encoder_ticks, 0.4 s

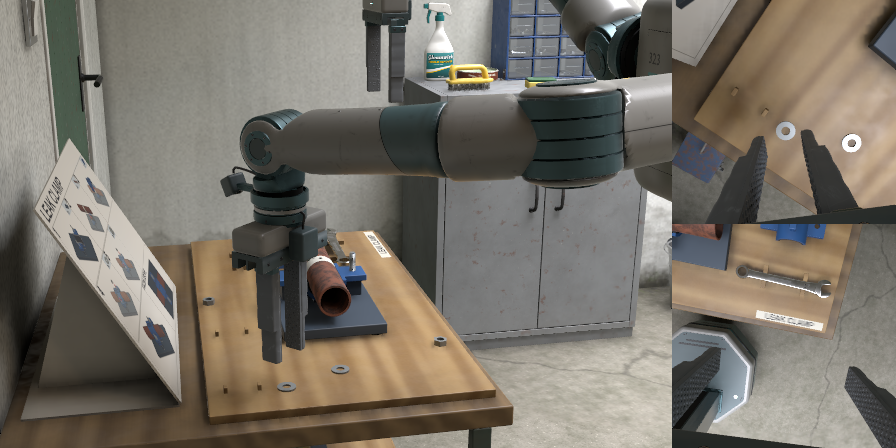R joints -15 127 22 119 -57 76 -143, 454 -397 1105, 0 0 -100, 0 -100 0, 128. L joints 89 20 -97 67 -88 83 -2, 740 133 871, 0 -1 -100, -75 -67 1, 36. Torso joints 664. Base. Camera 918 1166 1342, -22 -93 -29, -97 23 -1
1876,3494,2297,3404,1402,2909,422,128,3064,2279,949,2812,1050,2993,2030,36,664,0,0,2048

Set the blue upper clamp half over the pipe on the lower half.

1878,3493,2296,3401,1401,2912,419,128,3061,2277,948,2808,1050,2992,2031,36,664,0,0,2048
